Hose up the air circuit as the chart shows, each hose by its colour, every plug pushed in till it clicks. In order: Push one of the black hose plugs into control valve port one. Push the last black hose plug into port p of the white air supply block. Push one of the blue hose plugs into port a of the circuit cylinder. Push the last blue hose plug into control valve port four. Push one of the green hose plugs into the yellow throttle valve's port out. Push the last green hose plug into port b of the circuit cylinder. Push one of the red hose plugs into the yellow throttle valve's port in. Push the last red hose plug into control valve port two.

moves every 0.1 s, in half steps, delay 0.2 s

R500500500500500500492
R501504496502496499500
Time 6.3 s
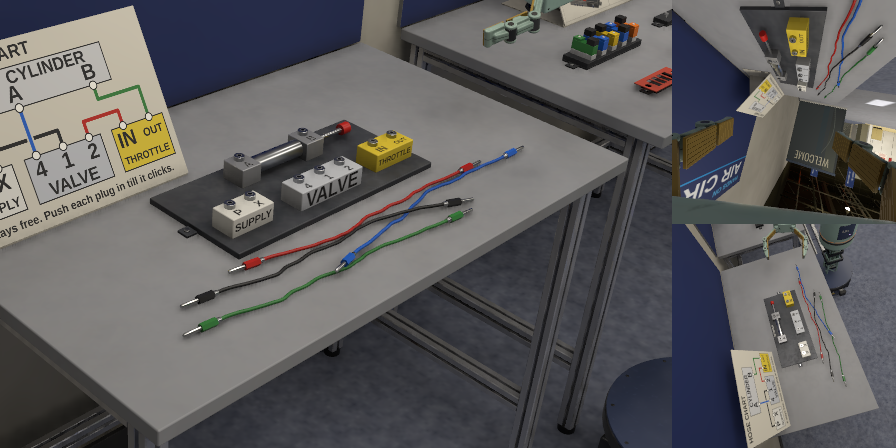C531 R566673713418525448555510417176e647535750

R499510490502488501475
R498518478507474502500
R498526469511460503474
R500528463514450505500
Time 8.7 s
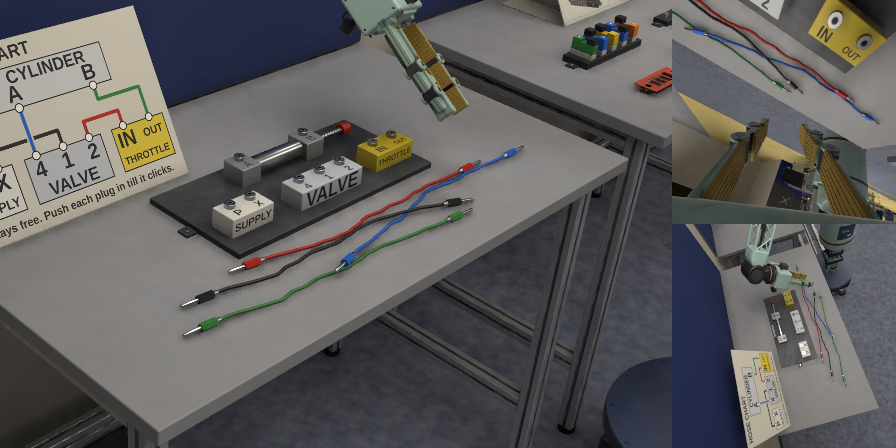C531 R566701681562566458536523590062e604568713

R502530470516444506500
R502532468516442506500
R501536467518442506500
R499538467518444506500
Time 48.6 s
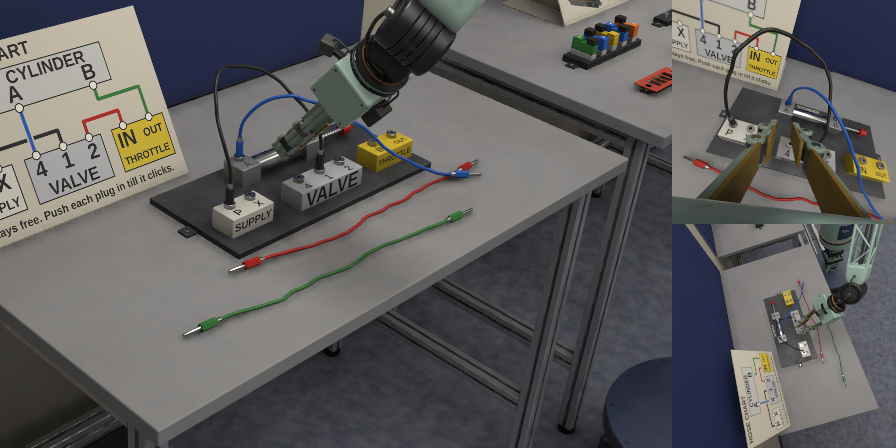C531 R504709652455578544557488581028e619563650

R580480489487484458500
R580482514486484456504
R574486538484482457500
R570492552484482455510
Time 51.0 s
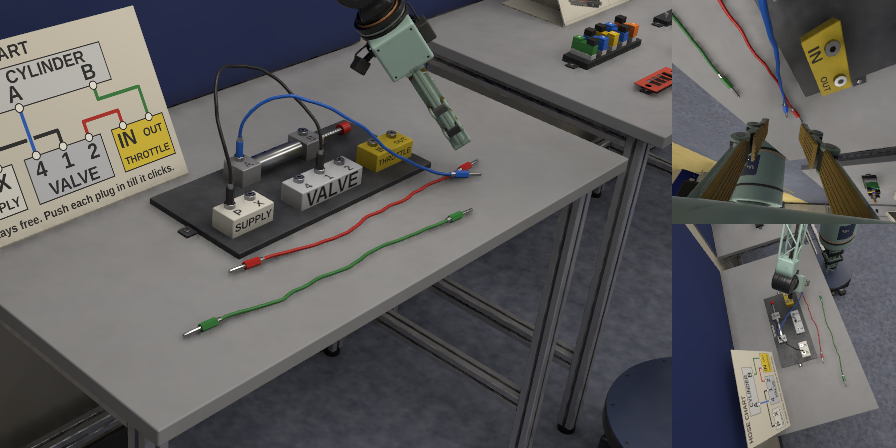C531 R571717694559580512480500598059e605567692

R523552500505472488500
R520558499505474488500
R516556500504480491500
R510544497503488495500
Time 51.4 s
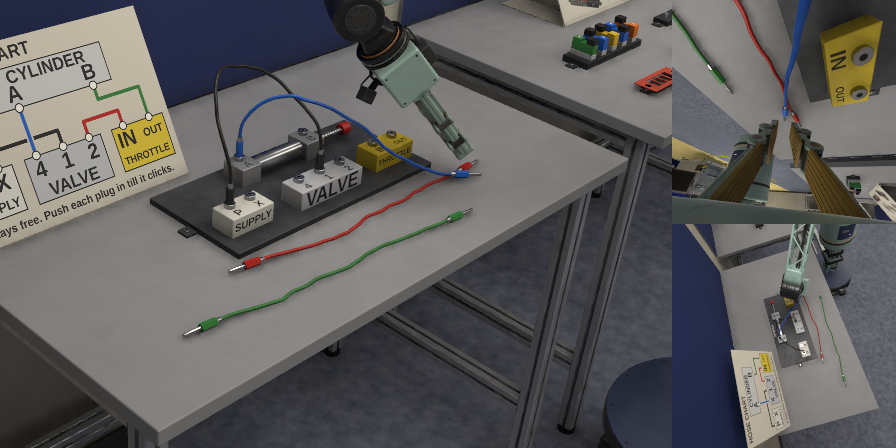C531 R574726694561576523466500594025e602573686

R507530494
R505514486
R507506481
R507506481
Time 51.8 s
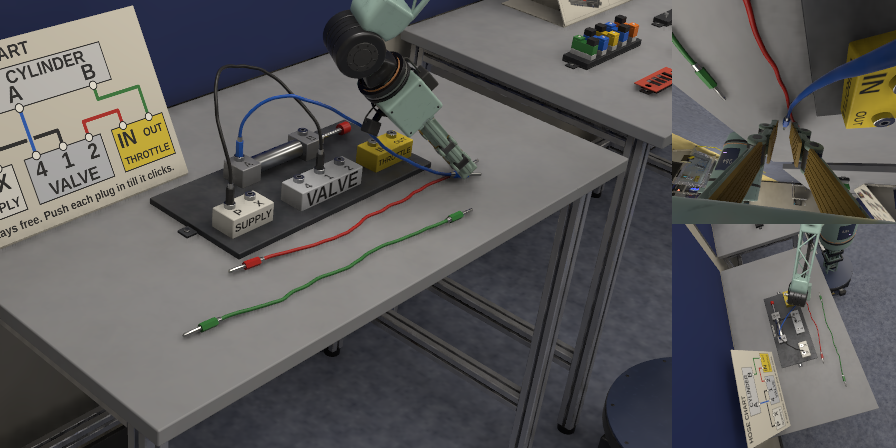C531 R576734693562573528459500591025e597581681

R507508488
R503512495
R501510498
hold
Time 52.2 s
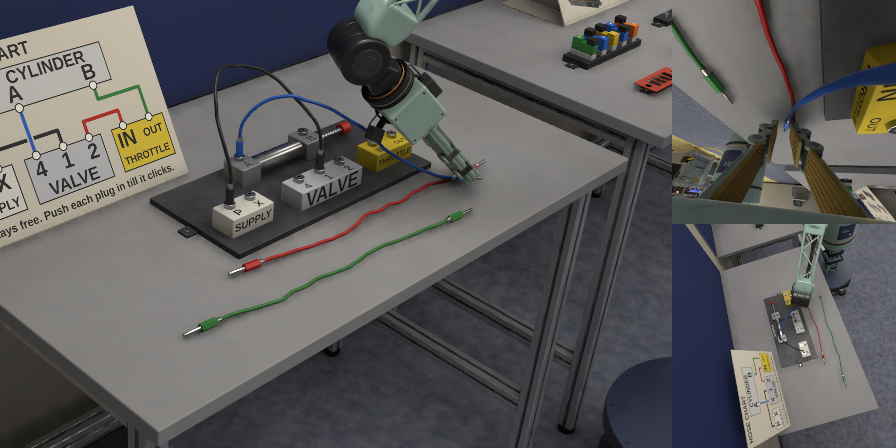C531 R578736690562573529459499591025e598581678

R500508500498500501475
hold
hold
hold
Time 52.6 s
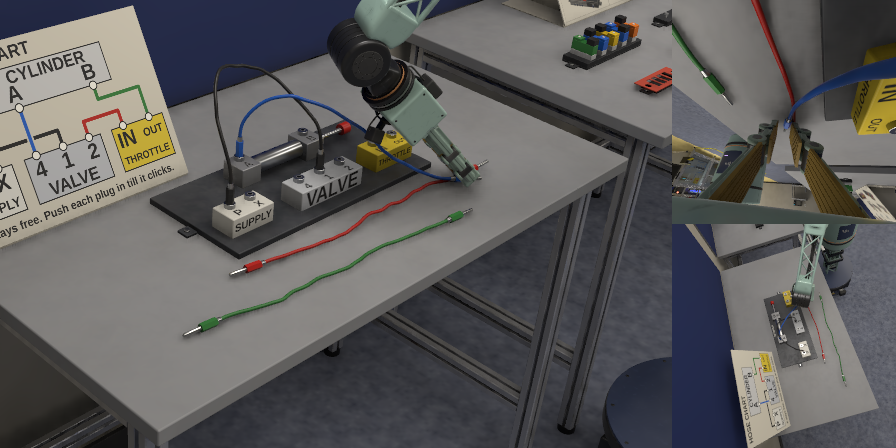C531 R578736690562573529459499591021e597582678

hold
hold
hold
hold
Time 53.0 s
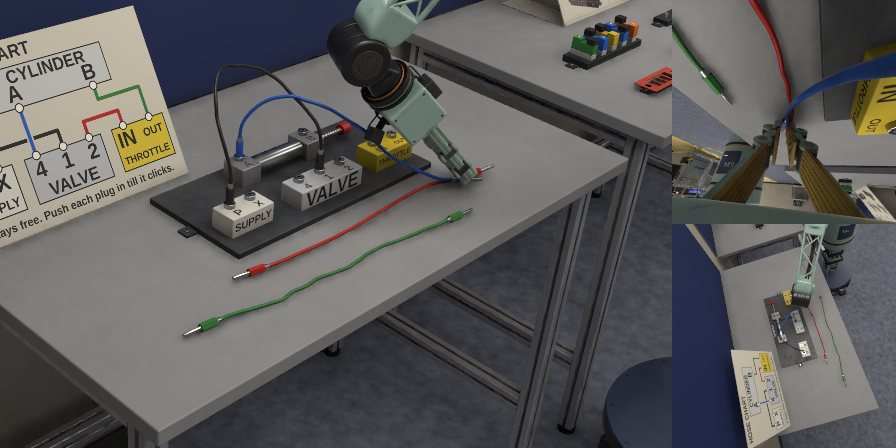C531 R578736690562573529459499591012e597582678

hold
R501492498
R501472498501502502500
R495442495512502513500
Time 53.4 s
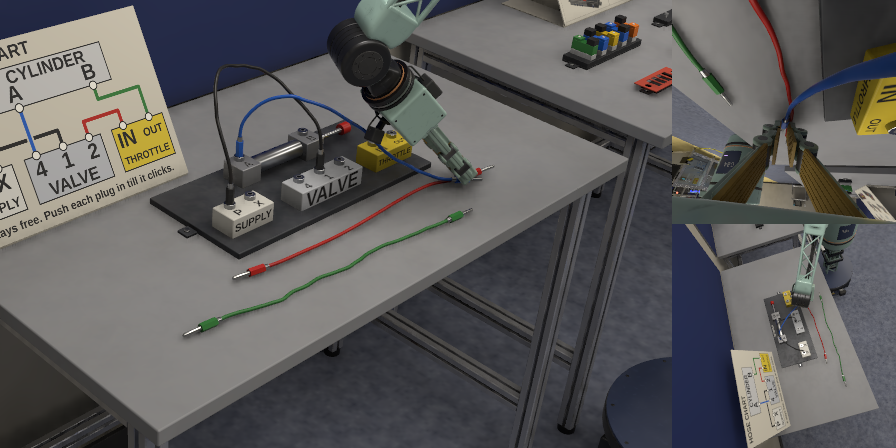C531 R578736690562573529459499591012e597582678

R482424488524500529500
R467424476532500541500
R454440467536500548500
R445458459532502551500
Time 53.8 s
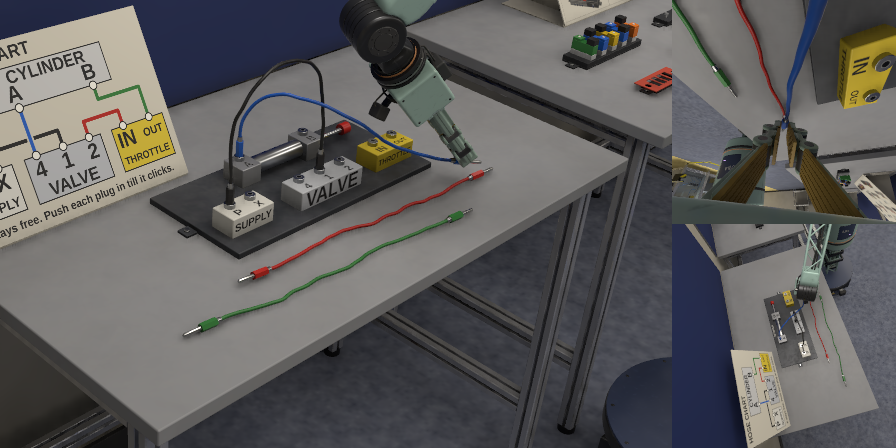C531 R576724688552578536461484591012e604571676

R440470454529502554500
R438476454524504558500
R438480453519504561500
R438482453511506563500
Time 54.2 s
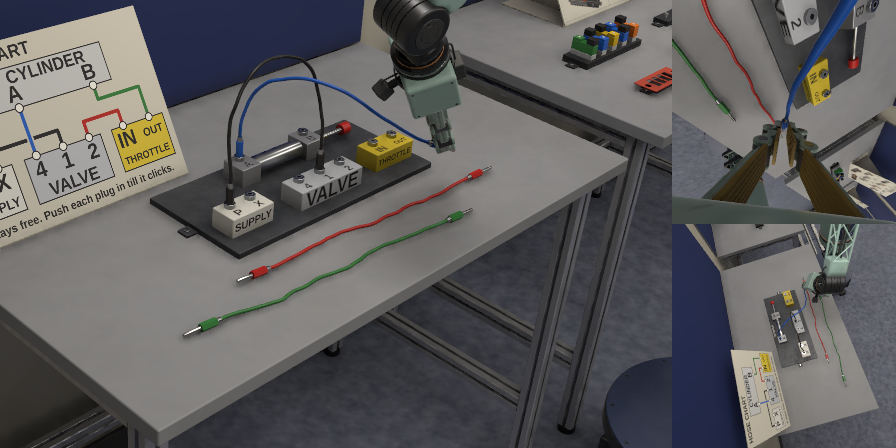C531 R564716681525582552476453585012e616559663

R437482451504508563500
R435482451498508561500
R435480451491510560500
R435480451483510559500
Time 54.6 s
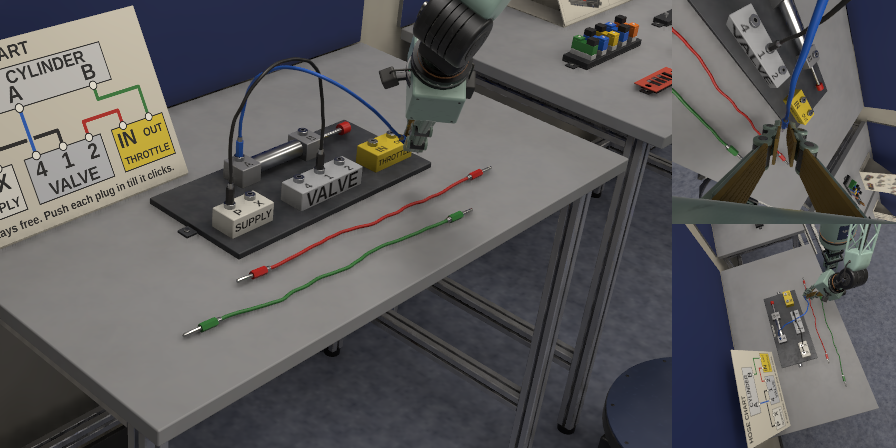C531 R551713671494581558504442581012e625554654

R433480450478510556500
R430480446470512551500
R424482448466514551500
R412484457463514547500
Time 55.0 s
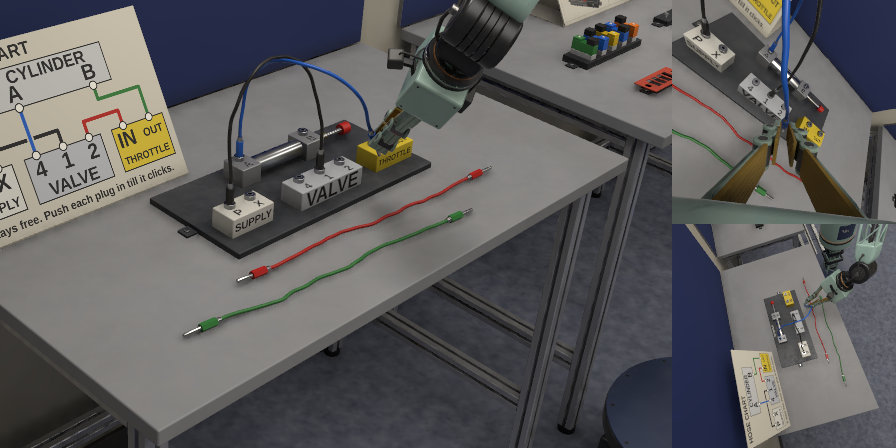C531 R538709661467579551532458585012e631550650

R401492471461514541500
R404514503470512529500
R416534527482506517500
R447542527
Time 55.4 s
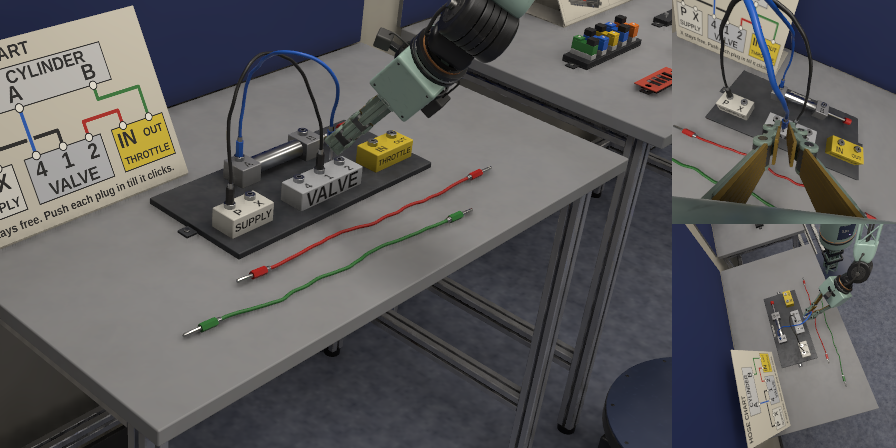C531 R520707654450578538551491585012e631549652

R478538512
R496520501499498504500
hold
hold
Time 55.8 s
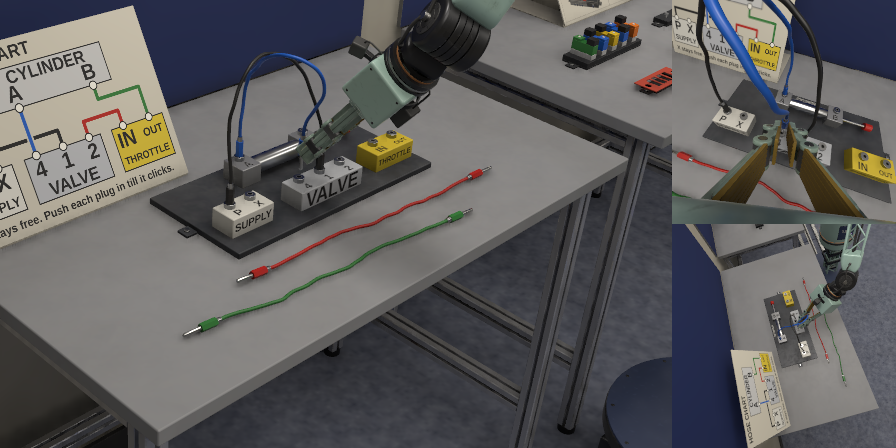C531 R511715658446577535552498585012e623555656

hold
hold
hold
R500502500
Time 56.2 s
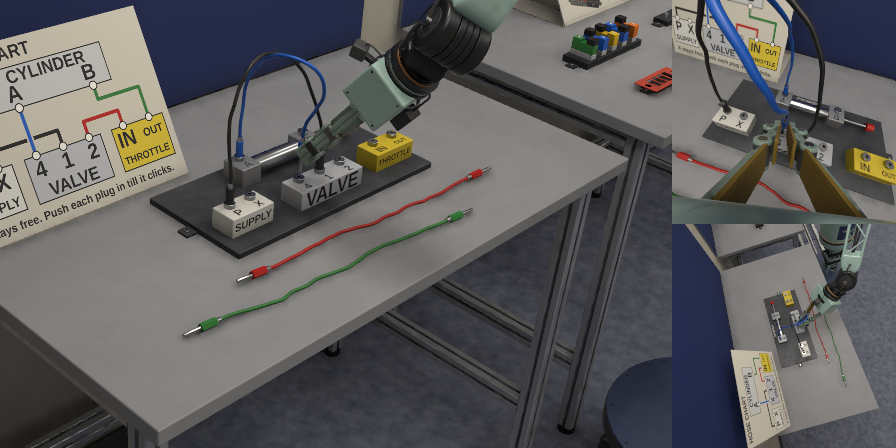C531 R511715658446577535552498585012e622556656

R498506501
R498510501
R498510501
R500510500
R500510500
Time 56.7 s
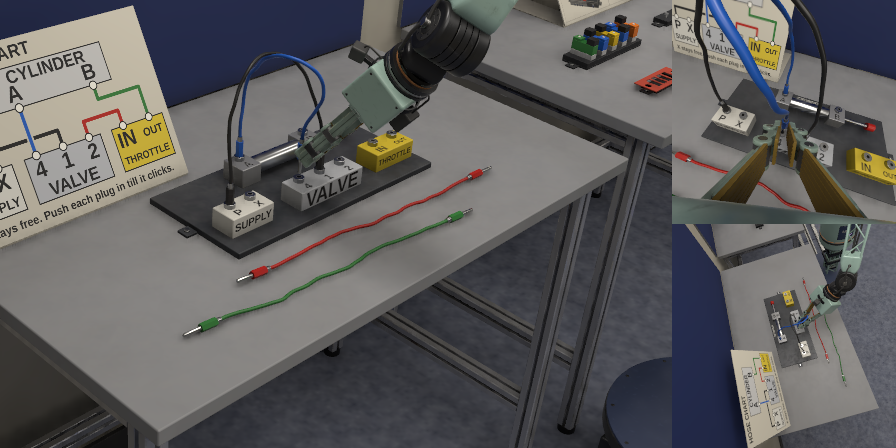C531 R510716658446577535552498585012e622557655

R500512500
R500510500
R501510502
R501510502
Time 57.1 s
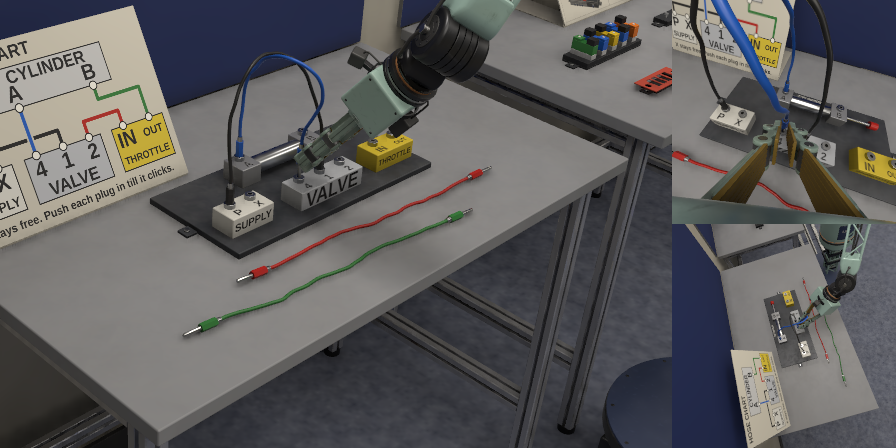C531 R510718658446577535552498585012e621558655

R500512500
R500514500
R500514500
R499516502500500500500
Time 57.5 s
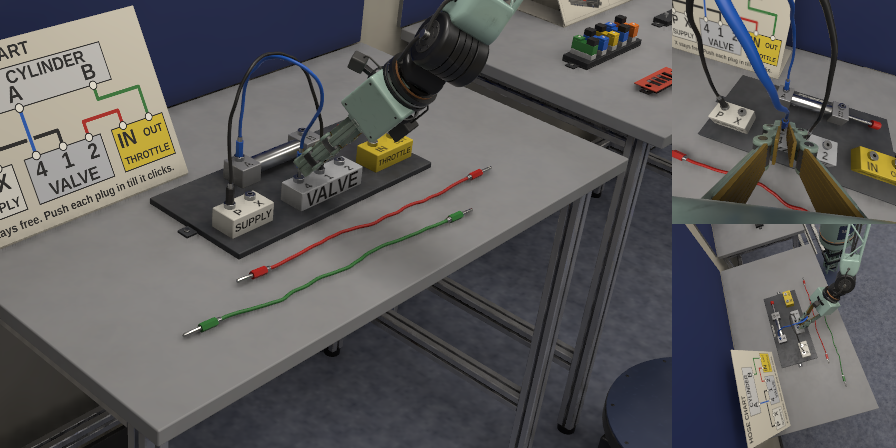C531 R510720658446577534552499585012e620559655

R501514502
R501516502
R500518500
R500522500
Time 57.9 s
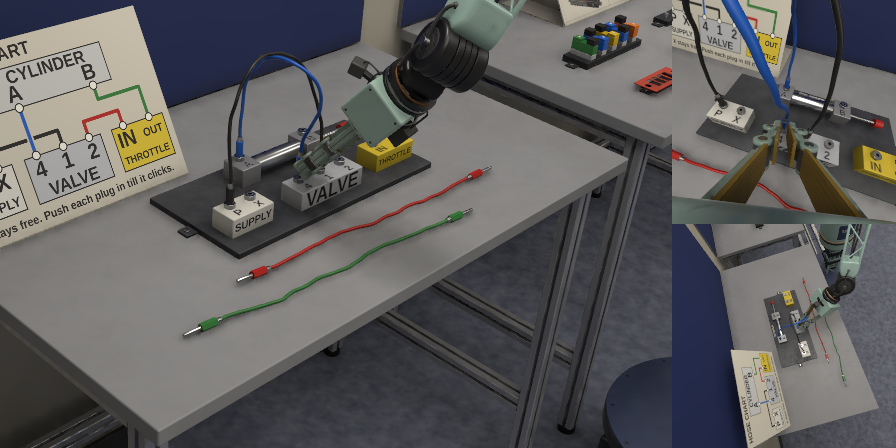C531 R510722658445576535552499585012e619560654

R500522500
R501520502
R499518502
hold
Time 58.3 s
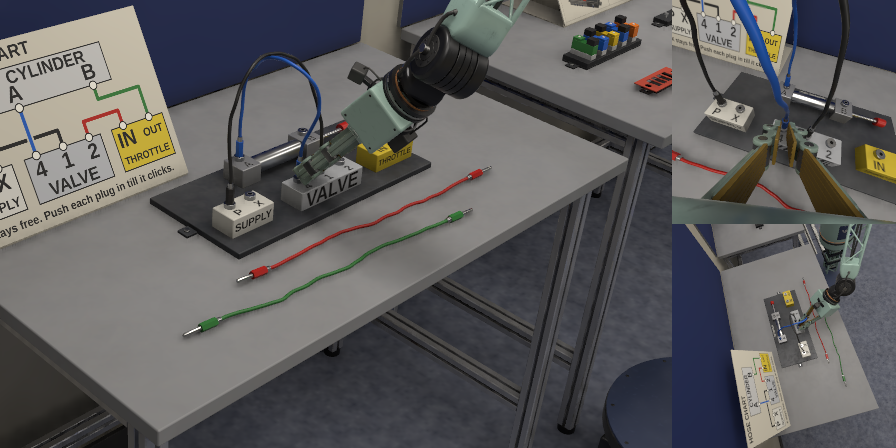C531 R510724658445576535553498585012e618562653

R500500500500500500500
hold
hold
hold
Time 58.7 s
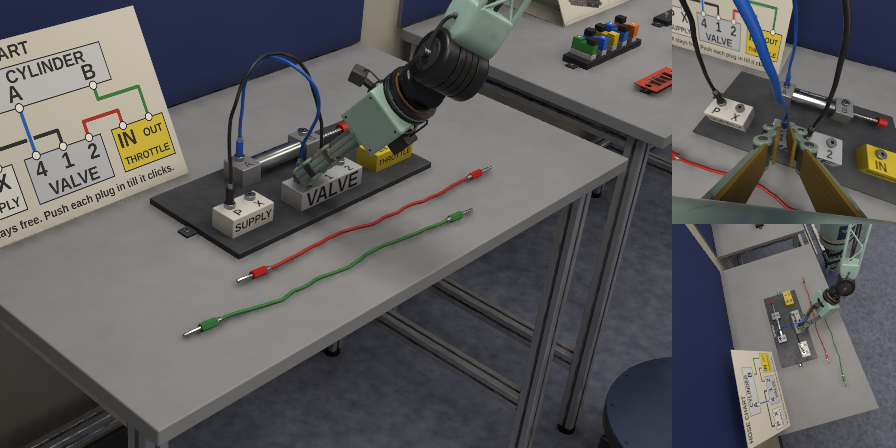C531 R510725658445575535552499585012e618562653

R500500500500500500500
hold
hold
R500498500
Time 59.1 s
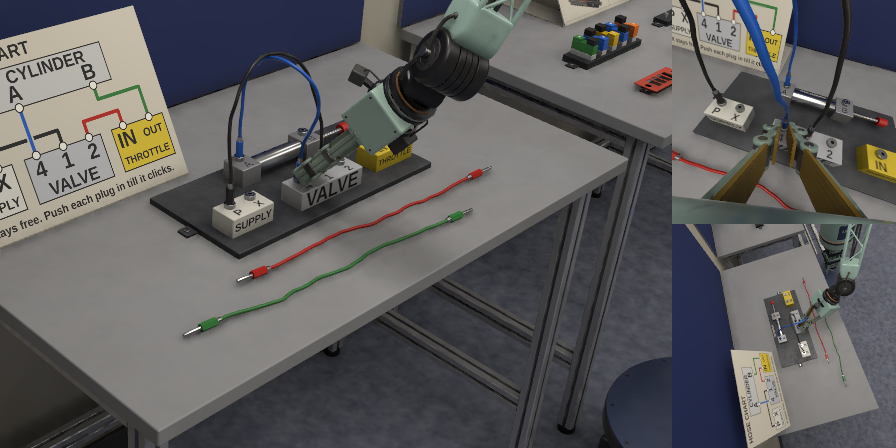C531 R510725658444575535552499585012e618562653

R500498500501500502516
R500498500500500500500
hold
hold
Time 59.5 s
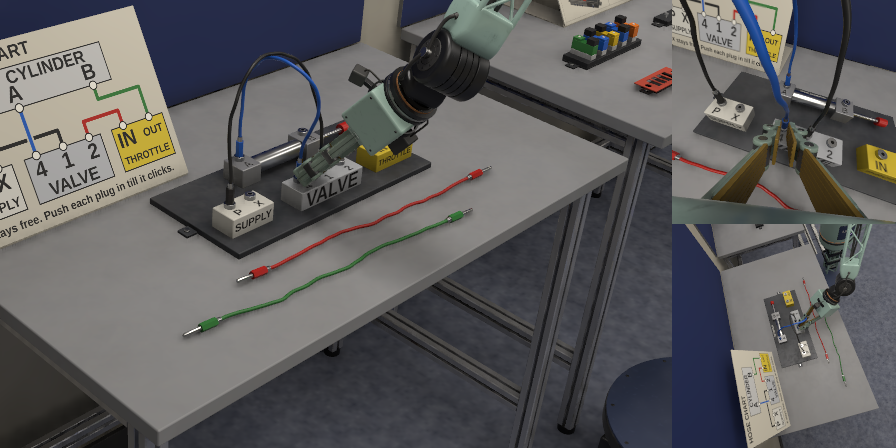C531 R510725658445575535552499585012e618563653

hold
hold
R503494497
R512482491
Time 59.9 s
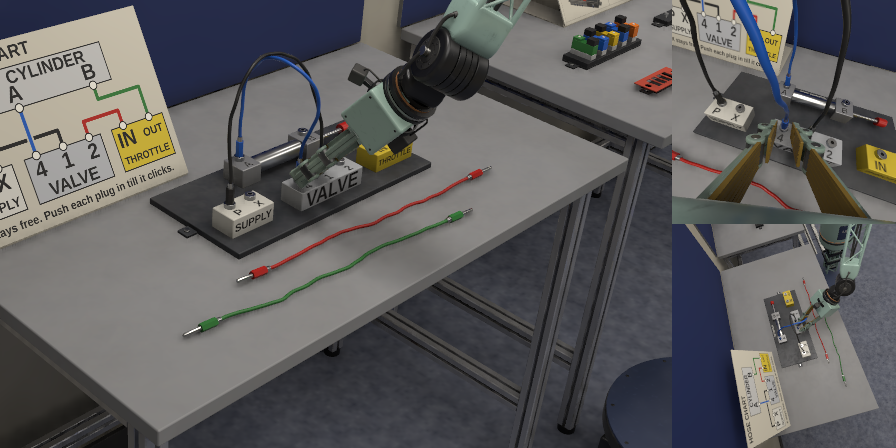C531 R510724658445576535552499585028e618562653

R528462482502498499500
R545444474507496496500
R550438470518492491500
R544442472531486483500
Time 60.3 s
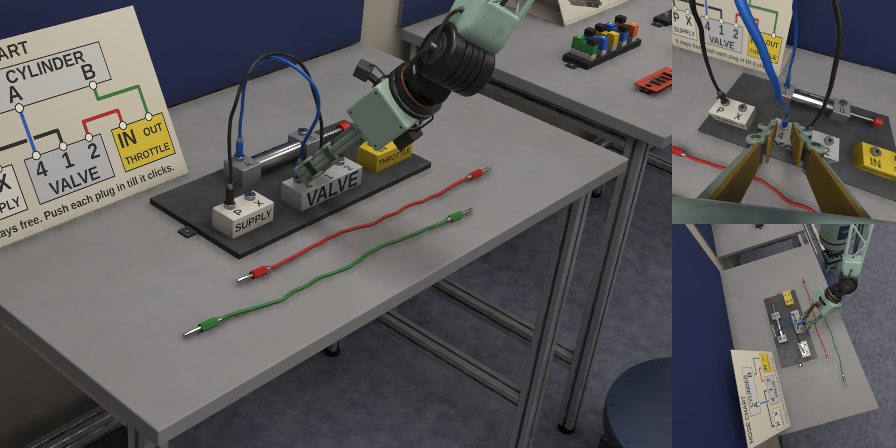C531 R513721656445575535552498586028e621559653

R541456476537482476500
R543466484539482469500
R547480491540484462500
R549490497537486459500
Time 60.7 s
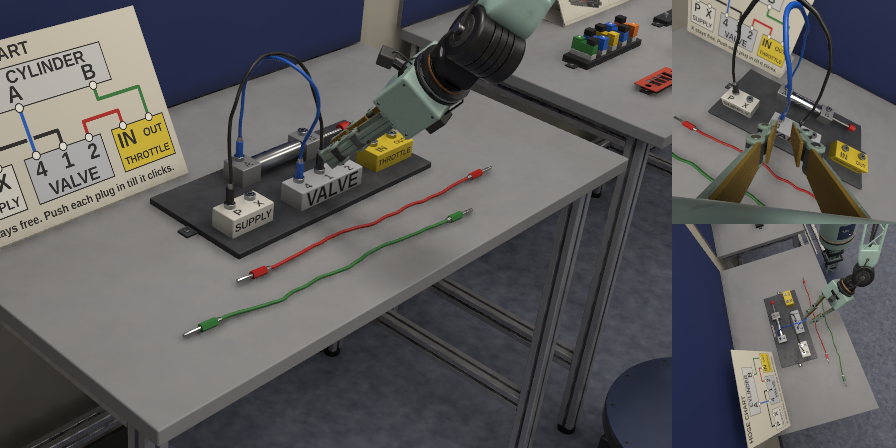C531 R522709651448574542541479588028e630552647

R549498499534488456503
R551502503531488452500
R549506504525488448510
R549506505518490443500
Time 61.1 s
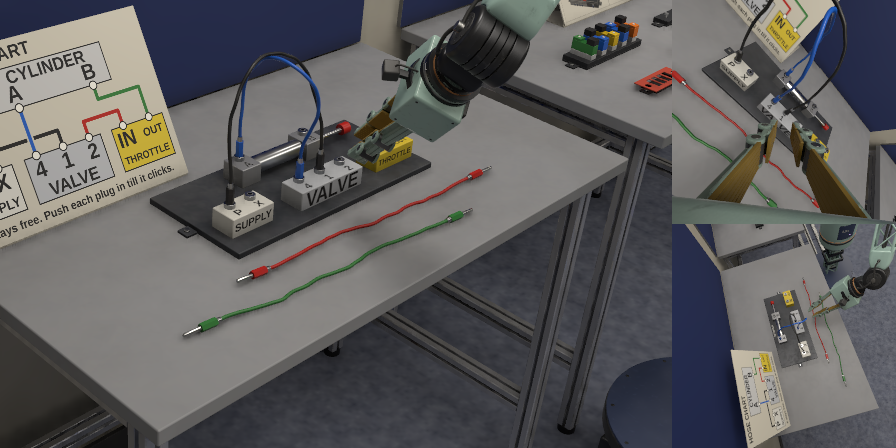C531 R533705650462574555520449583029e632553642

R547506506513490441508
R545510506507490440500
R545512506500492440507
R546512508497492441500
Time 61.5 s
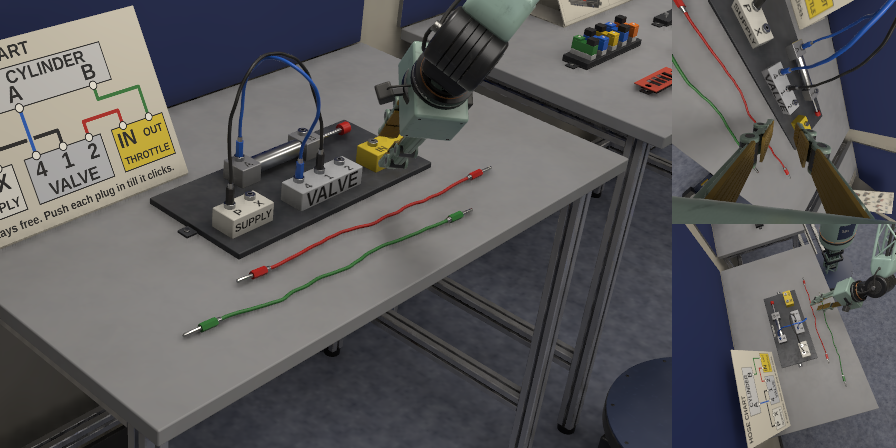C531 R543706650485576563490436576047e628558639

R545514507492490440508
R545514506486490440500
R543518507482492441500
R543522507479494444500
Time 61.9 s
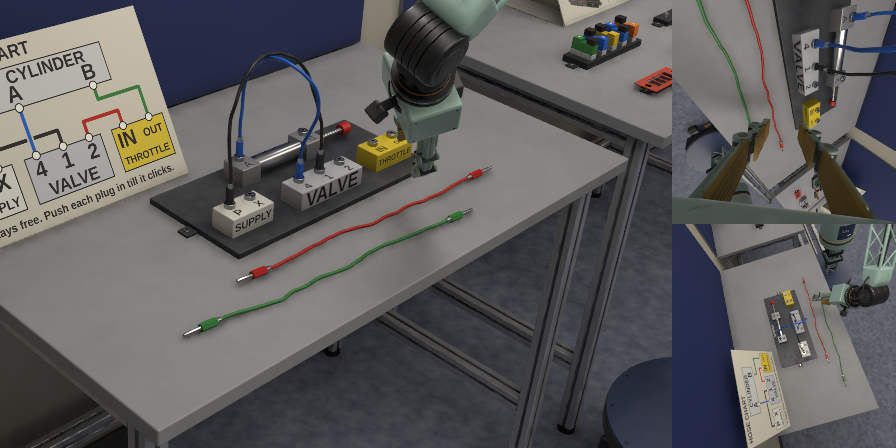C531 R552708652511578561459448575062e622564642

R543526505475494445500
R539534506473494447500
R533538506478496458500
R526538503487500476500
